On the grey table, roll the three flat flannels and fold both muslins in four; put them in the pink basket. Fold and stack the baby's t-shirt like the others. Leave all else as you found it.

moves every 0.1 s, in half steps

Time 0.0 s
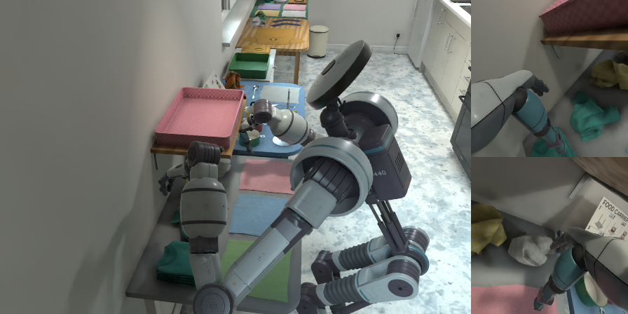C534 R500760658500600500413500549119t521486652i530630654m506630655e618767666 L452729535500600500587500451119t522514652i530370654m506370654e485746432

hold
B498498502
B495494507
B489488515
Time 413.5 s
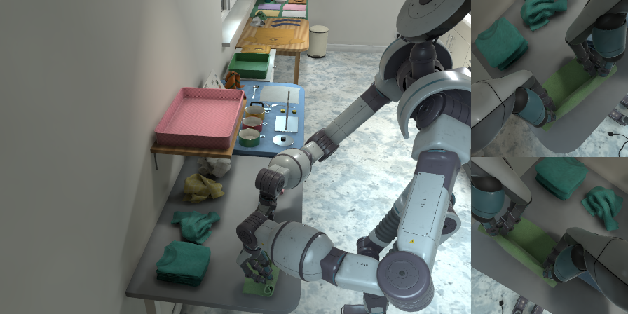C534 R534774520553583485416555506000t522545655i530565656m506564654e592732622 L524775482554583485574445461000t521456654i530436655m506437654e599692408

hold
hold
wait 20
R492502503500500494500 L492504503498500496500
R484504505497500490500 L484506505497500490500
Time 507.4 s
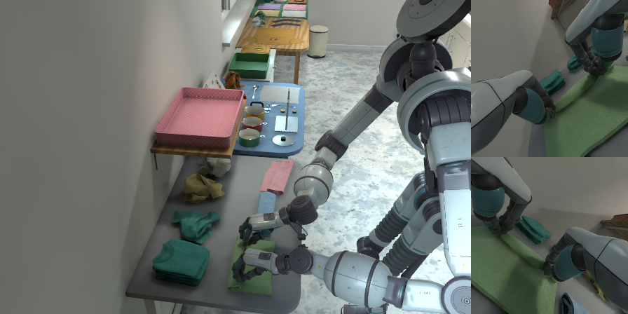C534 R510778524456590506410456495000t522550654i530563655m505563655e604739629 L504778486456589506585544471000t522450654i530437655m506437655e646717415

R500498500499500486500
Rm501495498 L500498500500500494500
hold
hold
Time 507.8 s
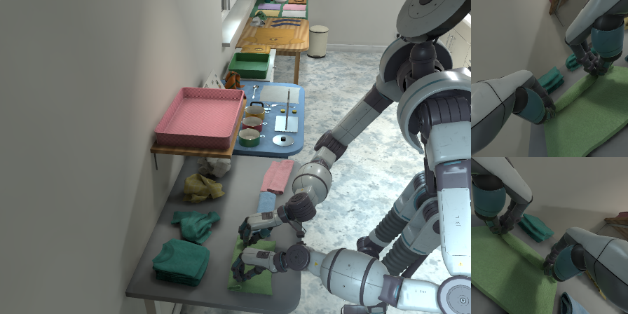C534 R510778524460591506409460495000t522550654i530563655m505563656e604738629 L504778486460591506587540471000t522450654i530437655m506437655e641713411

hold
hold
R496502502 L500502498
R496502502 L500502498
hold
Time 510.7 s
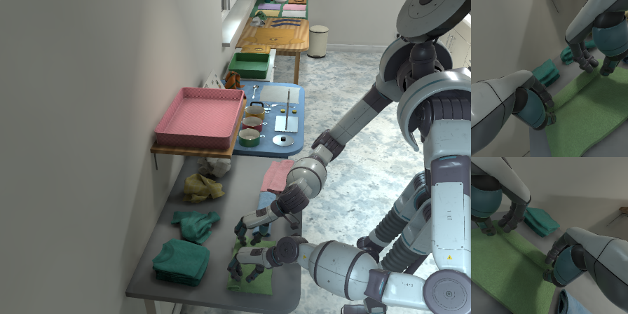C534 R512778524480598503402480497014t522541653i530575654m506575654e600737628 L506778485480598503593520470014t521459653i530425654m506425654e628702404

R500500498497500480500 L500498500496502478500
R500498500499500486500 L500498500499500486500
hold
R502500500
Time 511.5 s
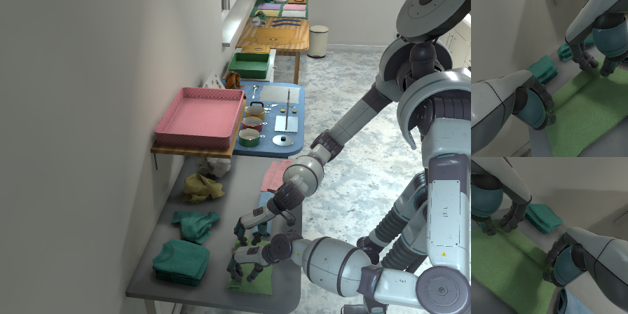C534 R512778524488599502401488497014t522541653i530575654m506575654e599736627 L506778485488599502594512469014t521459653i530425654m506425654e622698403

R498502500
hold
hold
hold
R500492500500500498500 L500494500500500498500
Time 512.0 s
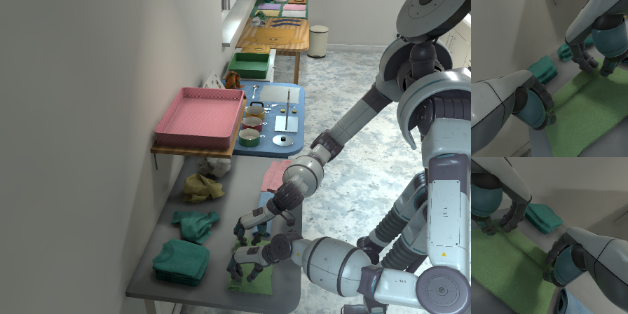C534 R512778524488599502401488497014t522541653i530575654m506575654e599736627 L506778485488599502594512469014t521459653i530425654m506425654e622698403

R500486500500500496500 L500488500500500496500
R498482500498500496500 L498482500500500494500
R498486500498500494500t500498500i500502500m500502500 L498486502500500494500t500502500i500498500m500498500
R490488503499500490500t500494500i500505500m500505500e482488499 L490488503497500490500t500505500i500494500m500494500
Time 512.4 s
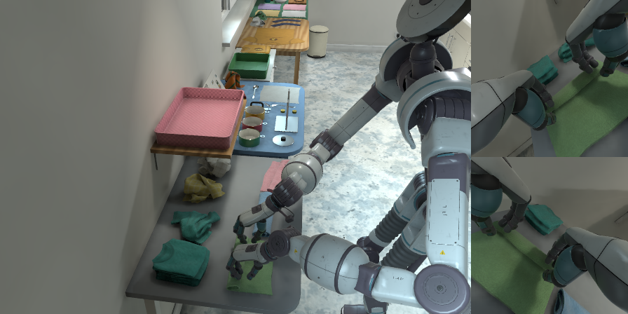C534 R511775524492600501400492497016t522540653i530577654m506577654e598735626 L506775485492600501595508469016t521460653i530424654m506424654e620696402

R484490503499500488500t500494500i500506500m500506500 L484490503497500488500t500506500i500494500m500494500
R480492503499500486500 L478492502499500486500
R480496503497500484500 L482496501499500484500m500498500
R480492503497500484500 L480492501499500484500
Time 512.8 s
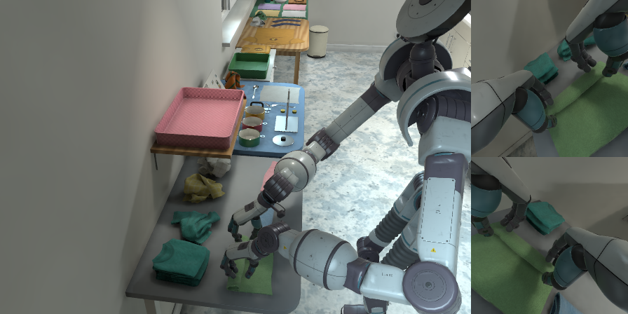C534 R508773524502600500400502497027t521535653i530582654m505582654e594733625 L503774486502600500595498469026t521465653i530419654m506418654e614696404

R482492501497500486500 L482492503497500486500
R488494501499500492500 L488496503
hold
L500498498500500500500
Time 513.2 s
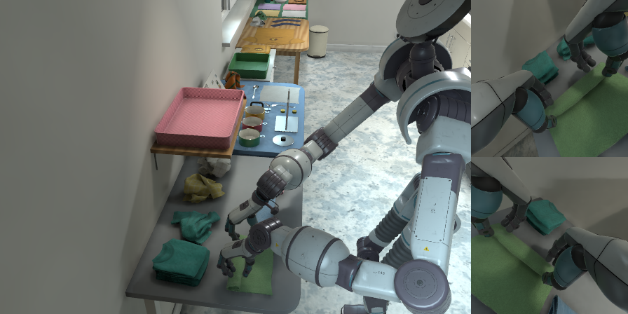C534 R506772525507600499400507497027t521535653i530582654m505582654e591731623 L501773486507600499595493469027t521466653i530419654m506418654e610696406

R502500500500500500500
hold
R498502500 L498502500
R492504503500500496500 L492504503500500496500
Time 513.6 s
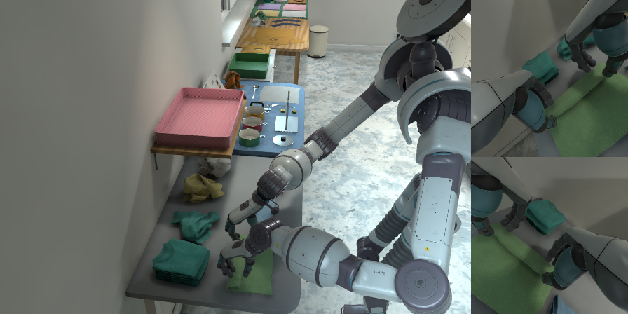C534 R506773525507600499400507497027t521535653i530582654m505582654e591731623 L501773486507600499595493469027t521466653i530419654m506418654e610696406

R484506503500500494500 L484508503499500492500
R480508503497500492500 L480508503499500492500
R480508503497500492500 L480510505499500492500
R480508505499500492500 L480508503499500492500
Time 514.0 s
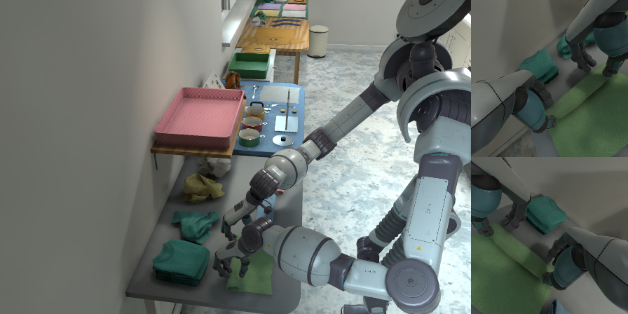C534 R503774525513599498401513496027t522535653i530582654m505582654e589730622 L497775487513599498594487469027t521466653i530419654m506418654e606699409

R482506503499500492500 L482508503497500492500
R488512501 L488510503
R494514500 L496514500500500498500
R500516502 L500516500
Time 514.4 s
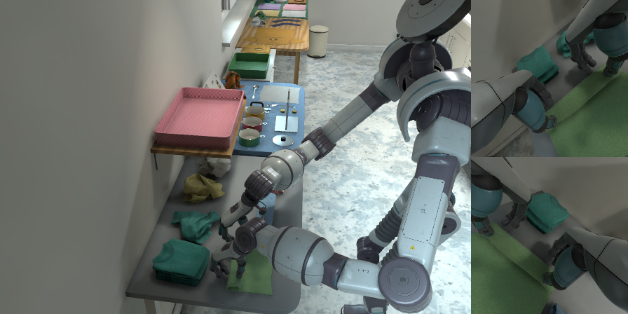C534 R501777526516599498401516496027t522535653i530582654m505582654e588729620 L495777487516599498594484469027t521466653i530419654m506418654e602701412

R502514500 L502514500500500500500
R502514500e500500502 L502514502
R500516500e498498502 L500516500
R498516502500500498500 L500518500
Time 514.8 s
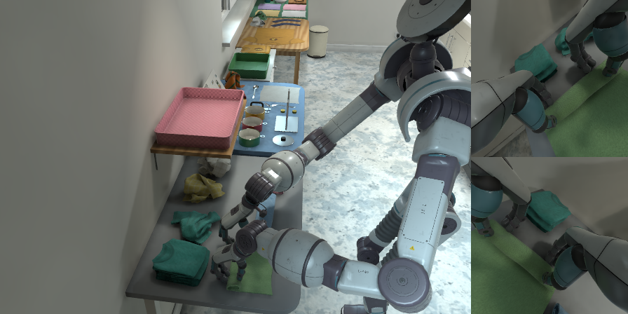C534 R501780526516599498401516496027t522535653i530582654m505582654e588729620 L496780487516599498594484469027t521466653i530419654m506418654e603702413

R500516500 L500516500
hold
L502504500
L502502500500500498500
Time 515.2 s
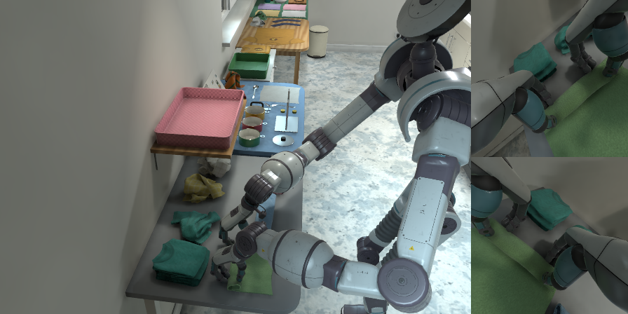C534 R501781526517599498401516496027t521535653i530582654m505582654e588729620 L496781487516599498594484469026t521465653i530419654m506418654e603703413

R500502500t500499500 Li500499501
R500502500
Rt500502500i500499500m500499500 Lt500499500m500501500
Rt500504500i500495500m500496500 Lt500496500i500503500m500505500
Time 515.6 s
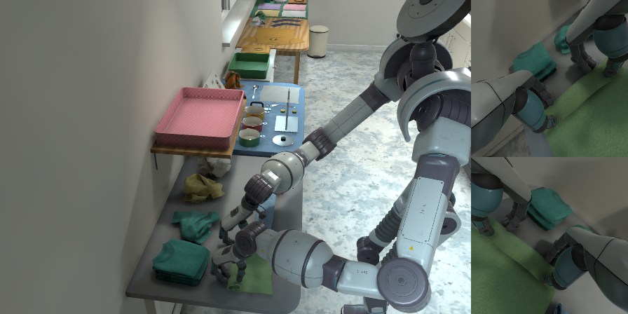C534 R501781526517599498401516496025t521536653i530581654m506581654e588730620 L496781487517599498594484469025t521465653i530420655m506419654e602703413

Rt500504500 Li500505500
Rt500504500i500495500m500496500 Lt500496500i500505500m500505500
Rt500504500i500495500m500496500 Lt500496500i500505500m500505500
Rt500504500i500495500m500496500 Lt500496500i500505500m500505500
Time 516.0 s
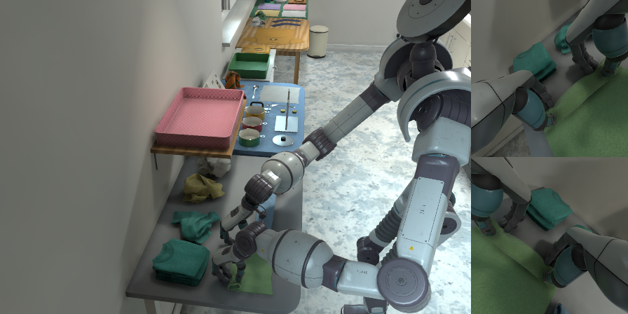C534 R501781526517599498401516496015t522540653i530574655m506576654e588730620 L496781487517599498594484469015t521461653i530426655m506425655e603703413

Rt500504500i500495500m500496500 Lt500495500i500505500m500505500
Rt500505500i500495500m500496500 Lt500495500i500506500m500505500
Rt500505500i500494500m500496500 Lt500494500i500506500m500506500
Rt500505500i500494500m500495501 Lt500493499i500506499m500506499
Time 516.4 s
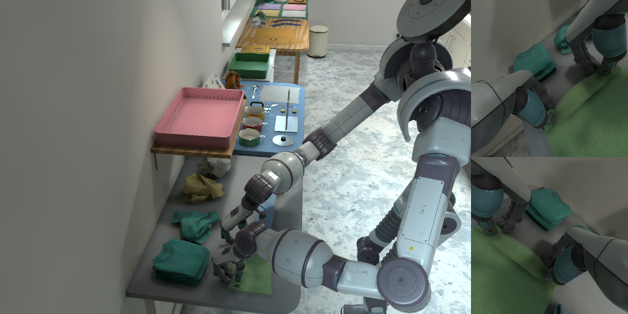C534 R501781526516599498401516496006t522544654i530569655m506571654e588730620 L496781487517599498594483469007t521459654i530432655m506431655e602703413

Rt500506499i500493499m500495500 Lt500497499i500507499m500506499
Rt500507500i500492499m500494500 L500504498i500507499m500506500
Rt500505499m500494499 Lm500505500
Rt500502499i500497499m500494500 Lt500494499i500503499m500501499
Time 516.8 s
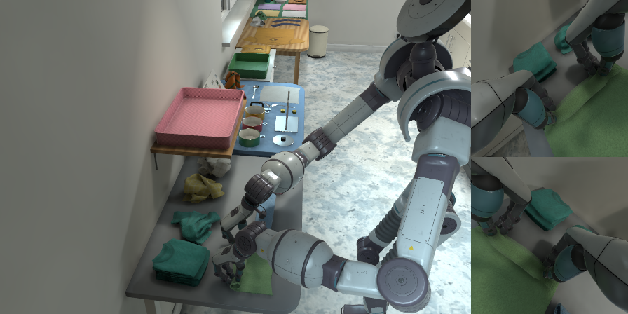C534 R501781526516599498401516496001t522544655i530566656m505565655e588730620 L496781487517599498594483469003t521460654i530436655m506436655e602703413

Rt500508498i499494498m500498499 Lt500489497i499504498m500501498
Rt500512497i499493497m501498498 Lt501486496i499507497m500503498
Rt501515496i499490497m501498498
Lt501487497
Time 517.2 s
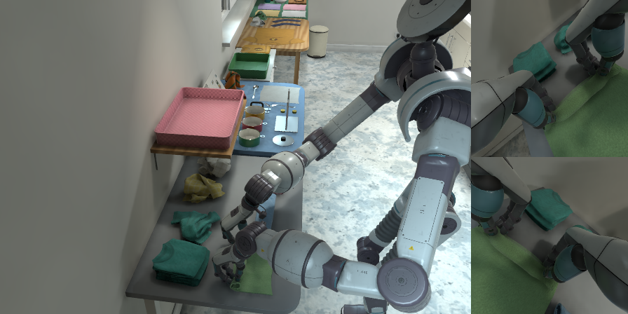C534 R501781526516599498401516496000t521546654i530566656m506565655e588730620 L496781487517599498594483469002t521458654i530436655m505436655e602703413

hold
Rt501514496
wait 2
R504494500501500510500 L502496498501500510500
R506488500501500518500 L506490498501500520500e528488476
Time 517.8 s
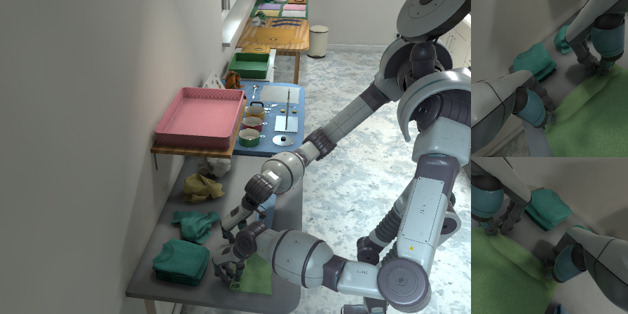C534 R501781526514599498401514497000t521545655i530565656m506565655e589730621 L496781487515599498594485469001t521457654i530436655m505436655e603703413

R510484499504500524500 L510486497504500524500
R510482497504500524500 L512484497504500526500
R514486497504500530500 L516484495504500530500
R520490497506500534500 L522488496504500534500
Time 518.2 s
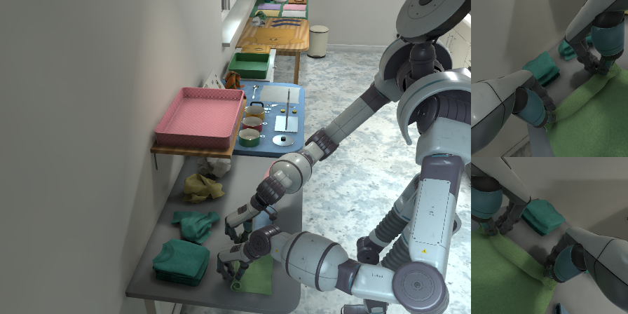C534 R502777525497600500400497497000t521546654i530565656m506564654e593733624 L497778487497600500595503469001t521457654i530435655m505436655e612700408

R528492496506500536500e531516520 L526490496504500536500
R528490496504500536500e529514520 L526490496505500538500
R526492496504500532500 L526492498504502534500
R526498494504500528500 L526498498504502528500
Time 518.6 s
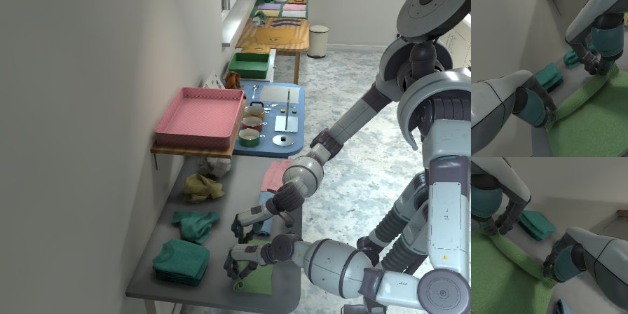C534 R506775525473596504404473497000t521546654i530566656m506564654e599736628 L501776487473596504591527469001t522456654i530435655m505436655e627703405

R524496494506500526500 L524496496504500526500
R524498496506500526500 L524500494504498526500
R526500496504498524500 L526502496504500524500
R526504498504500524500 L528504496502500524500
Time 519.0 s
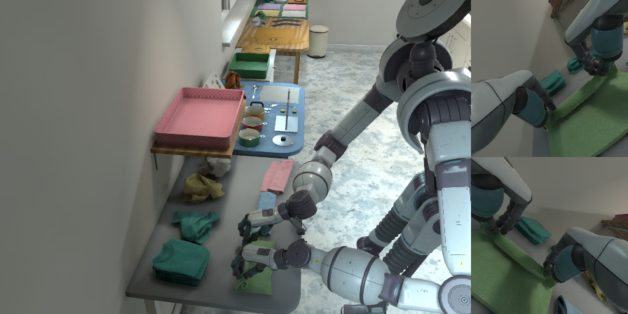C534 R511774524457590506410457495000t521546654i530566656m506564654e604739629 L505775486457590507585543470000t521456654i530435655m505436655e643712409

R526504496504500522500e518508505 L528502496502500524500
R526506496503500520500 L528506494504498522500
R516502497503500514500 L516504495
L508506497
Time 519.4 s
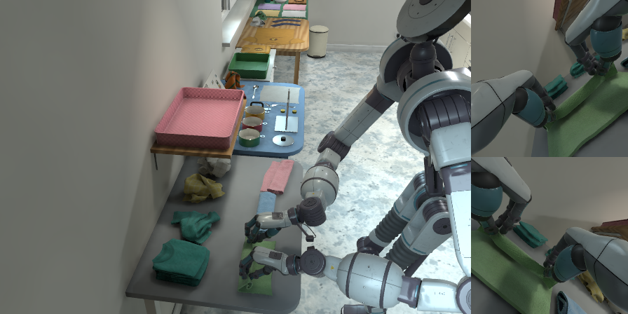C534 R515774524445583508416445494000t521546654i530566656m506564654e608741630 L510775485445583508579555472000t521456654i530435655m505436655e658721419

hold
L500504500500500500500
hold
hold
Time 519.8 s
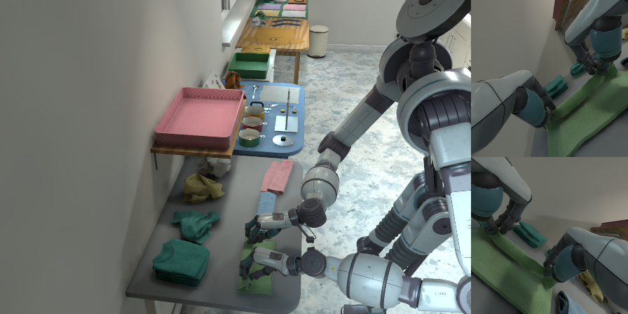C534 R515774524445583508417445494000t521546654i530566656m506564654e608741630 L510775485445583508579555472000t521456654i530435655m505436655e659721419

hold
R502500502 L502498500
hold
L500500500
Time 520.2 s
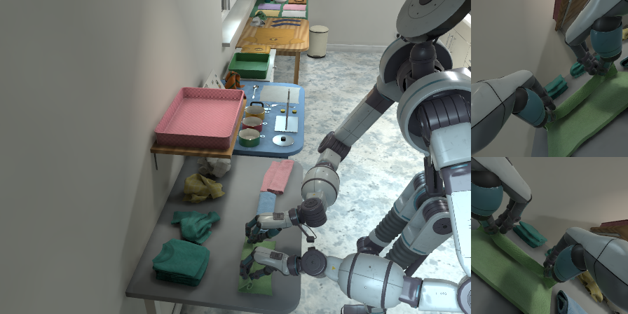C534 R515774524445583508417445494000t521546654i530566656m506564654e608741630 L510775485445583508579555472000t521456654i530435655m505436655e659721419

R500500500
hold
R504502500500500502500 L504500500500500504500
R514504497501500508500 L514502499501500508500
R522504496501500512500 L522506496501500510500
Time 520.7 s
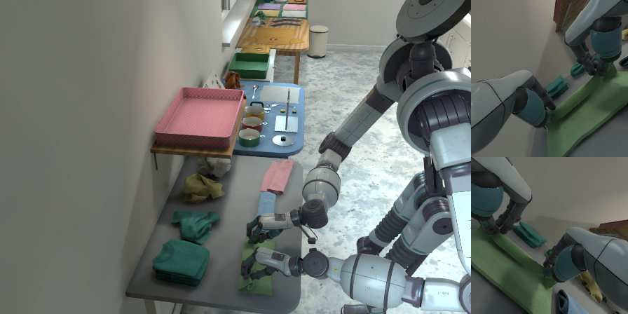C534 R516775523442581508418442494000t521546654i530566656m506564654e609741630 L511775485442581508577558472000t521456654i530435655m505436655e662723421

R524504496503500512500 L524506496501500512500
R522506498503500510500 L522506496501500512500
R518508499501500508500 L520508497501500508500
R516508499500500506500 L516508497500500506500
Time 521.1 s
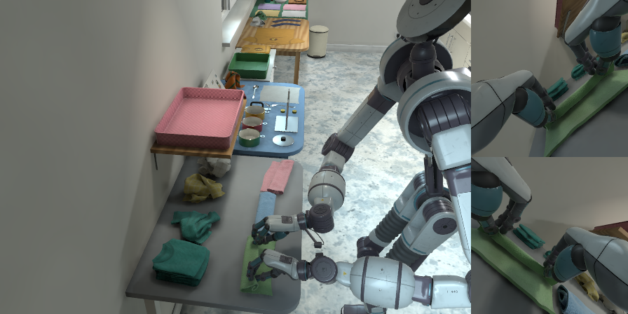C534 R520775523437577509422437494000t521546654i530566656m506564654e612743630 L515776485437577509573563472000t521456654i530435655m505436655e672728429

R514506497500500506500 L514508497500500506500
R514508497500500500500e502500500 L514508497500500500500
R510504499499500492500 L510502499499500492500
R506502500499500486500 L506500500499500486500
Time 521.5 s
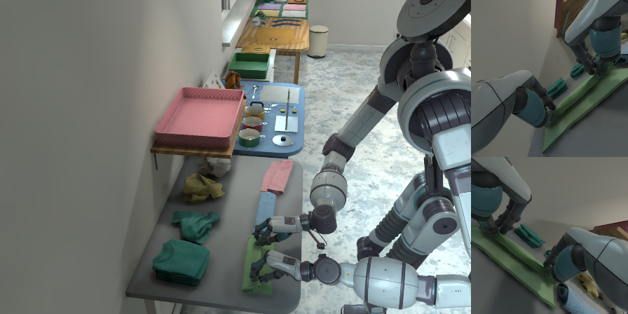C534 R523776523438578509421439494000t521546654i530566656m506564654e613743630 L518777484438578509574561472000t521456654i530435655m505436655e674727430

R506504500499500482500 L506504500499500482500
R508504497497500482500 L504502498497500482500
R504500500497500480500 L502498500497500480500e443444428
R502500500496500478500 L502500500496500478500
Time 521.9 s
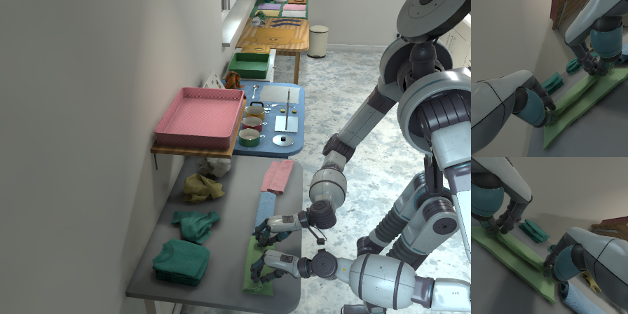C534 R525777522449586507414450495000t521546654i530566656m506564654e613743630 L519778484449586507581551471000t521456654i530435655m505436655e666719418

R500498500496500478500 L500500498496500478500
R500500500497500482500 L500500500499500482500
R502500500499500490500 L500500500499500490500
hold
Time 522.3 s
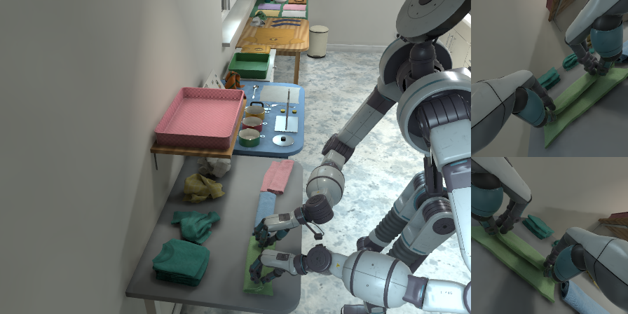C534 R525778522458591506409458495000t521546654i530566656m506564654e613743630 L520778484458591506586542471000t521456654i530435655m505436654e656710409

hold
R500500500
Rt501512496i500492497m500499499 Lt501490497i500507498m501501499
Rt500504498i500504500m500505500 Lt500496498i500499499m501495499
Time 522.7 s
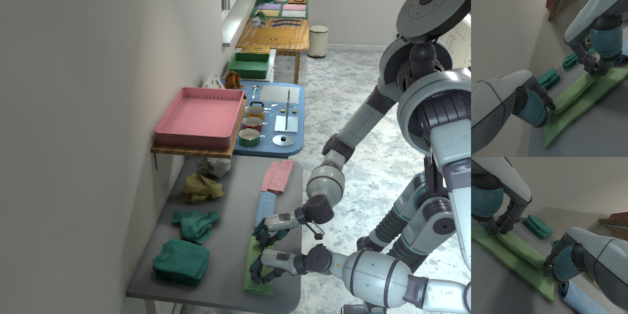C534 R525778522458591506409458495000t521545654i530565655m506564654e613743630 L520778484458591506586542471001t522457654i530435655m506436654e656710409

Rt500496499i500509500m500511501 Lt500503499i500487501m500489500
Rt500494499i500512500m500512501 Lt500505499i500486500m500488500
Rt501492500i500511498 Lt500506500i500490499m500491501
Rt500495500i500506499 Lt500503500i500497499m500496500
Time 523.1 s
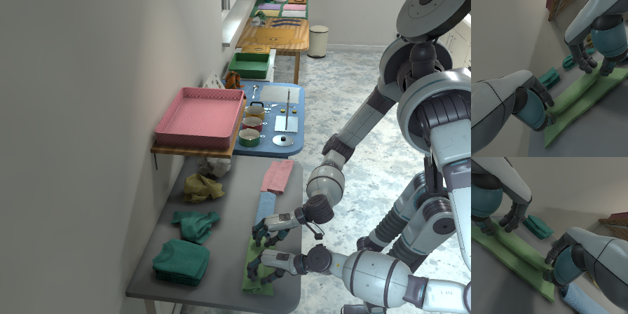C534 R525778522458591506409458495017t521539653i530577655m506577655e613743630 L520778484458591506586542471018t521461653i530422655m506423654e656710409

Rt500498500 Li500500499m500499500
Li500501500
Ri500499500
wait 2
R502498500497500490500e492496501 L502498500499500490500
R506496500497500482500 L506496500497500482500
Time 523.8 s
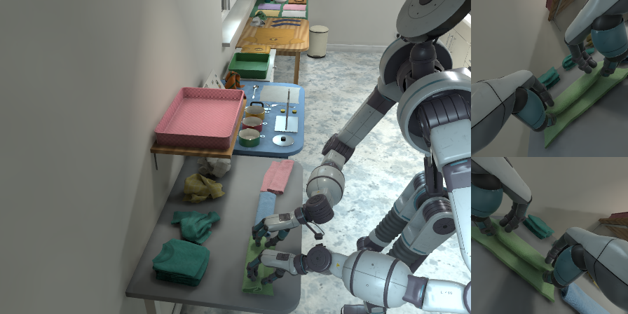C534 R526778522460592506408460495018t521538653i530577655m506577655e612743630 L520778484460591506587540471018t522461653i530423654m506422654e654709407

R506494500496500478500 L506492498496500478500
R508498497496500478500 L508496499496500476500t500497499i500502499m500501499
R504496500496500478500 L504494500496500478500t500500501i499500500m500501500
R502496500498500478500 L502496500498500478500t500499500i500501500
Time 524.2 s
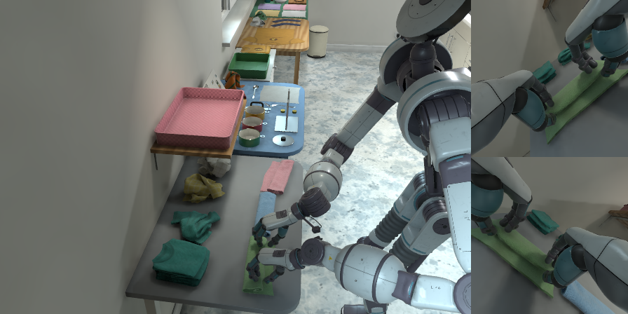C534 R527777522474597503403474496018t521538653i530577655m506577655e611742629 L522777484474597503592526470016t522460653i530424654m506423654e643698400

R500496500498500478500e483494493 L500498500498500478500t500496499i500503500m500501500
R500498498496500478500 L498496498496500478500t500501500i500499500m500500501
R500498500497500486500 Lm500499500
L500498500500502494500
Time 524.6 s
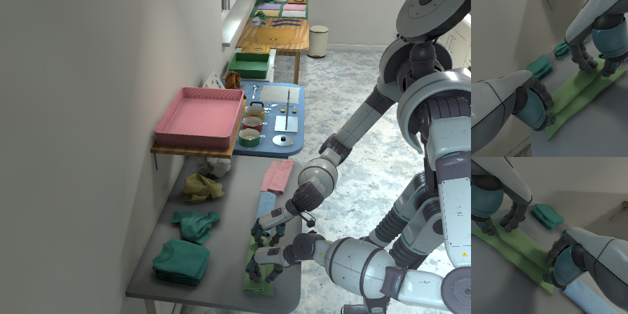C534 R528777522488599502401488496018t521538653i530577655m506577655e609741627 L522777483487599501594513470017t521460653i530423654m506423655e634692397

hold
hold
hold
R498496500500500496500t500499500i500502500m500502500 L500496500500500496500t500503500i500498500m500498500
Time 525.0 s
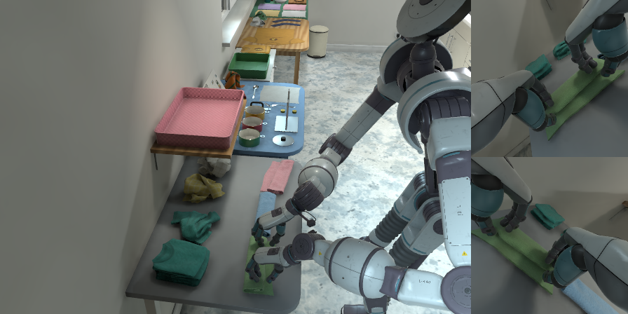C534 R528777522488599502401488496018t521538653i530577655m506577655e609742627 L523777483488599502594512469018t521461653i530422654m506422654e633692397

R500492500500500494500t500495500i500505500m500505500 L502492500500500494500t500505500i500495500m500495500
R500488500500500494500i500505500 L500486500500500494500
R502488500500500494500t500497500 L502488500500500494500
R502486500500500494500 L500486500500500494500
